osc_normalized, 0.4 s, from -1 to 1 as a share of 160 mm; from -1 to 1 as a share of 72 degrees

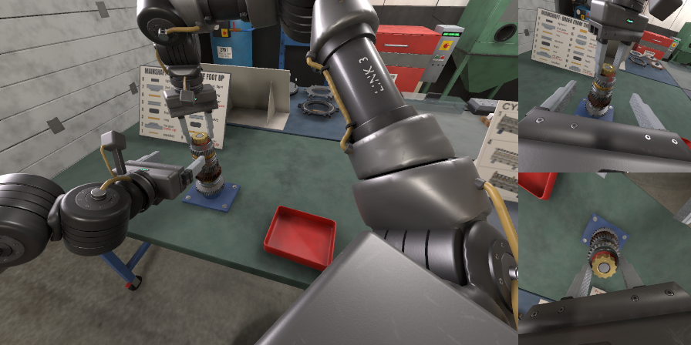R 581 -240 229, 0 0 -100, 23 97 0, 49. L 511 -151 237, 62 -74 -26, -76 -64 0, 97. Head -40 41. Camera 115 -54 519, 57 -48 -66, -64 -77 0

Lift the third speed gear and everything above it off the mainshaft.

[0.000, -0.002, -0.002, -0.001, -0.001, 0.298, 0.50, 0.000, 0.000, 0.000, 0.000, 0.000, 0.000, -0.76, 0.000, 0.000]
